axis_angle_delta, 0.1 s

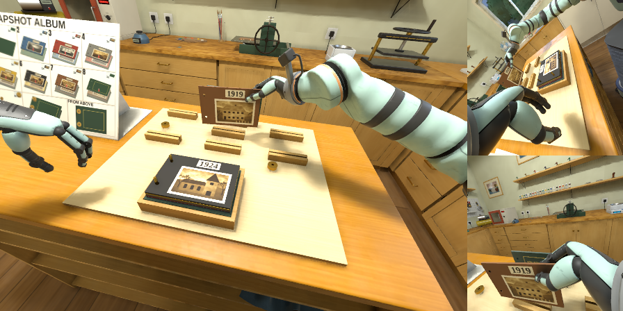R 691 -143 140, 32 76 -57, 93 -38 2, 0, tips 12 32 104, 20 42 105, 4 43 104. L 527 223 101, 0 0 -100, -26 97 0, 36, tips 13 -15 104, 20 -63 105, 6 -64 105. Base. Head -10 23. Camera 254 -16 336, 73 -16 -66, -17 -98 6

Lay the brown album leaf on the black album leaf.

right position: -0.7 0.2 0.8; rotation: 0.40 0.90 -0.15 5.0; thumb: 0.4 2.8 -1.5; index: -0.5 -1.5 -0.8; middle: 0.0 -1.2 -0.7
left position: 0.0 0.0 0.0; gripper: 3.6; thumb: 0.0 0.0 0.0; index: 0.0 0.0 0.0; middle: 0.0 0.1 0.0
head: 0.1 0.0
